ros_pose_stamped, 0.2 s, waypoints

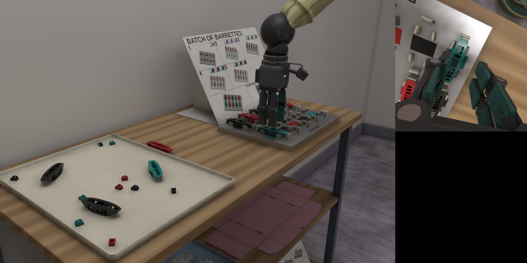R 556 -396 77, 1 0 -100, 0 100 0, 40. Base. Camera 157 535 411, 53 -77 -35, -82 -57 -1
pose: {position: {x: 0.5559, y: -0.3957, z: 0.0765}, orientation: {x: -0.002, y: 1.000, z: 0.001, w: 0.004}}
gripper: {position: 0.0400}
base: {forward: 0.0000, left: 0.0000, turn_left: 0.000}

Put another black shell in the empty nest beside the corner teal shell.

pose: {position: {x: 0.5659, y: -0.3507, z: 0.0871}, orientation: {x: -0.162, y: 0.987, z: 0.001, w: 0.004}}
